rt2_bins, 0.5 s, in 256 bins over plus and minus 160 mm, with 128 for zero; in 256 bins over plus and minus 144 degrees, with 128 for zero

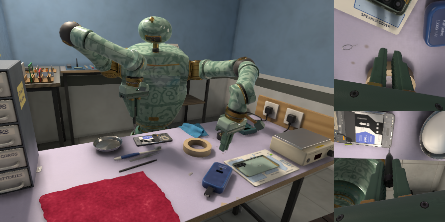R 496 -90 119, 1 -1 -100, 61 -79 1, 11. L 653 245 55, -10 -10 -99, 56 -83 3, 9. Base. Camera 1282 -34 419, -94 9 -34, 8 100 5

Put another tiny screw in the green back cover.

0 128 128 128 128 128 128 255 96 40 130 122 138 127 233 128 128 128
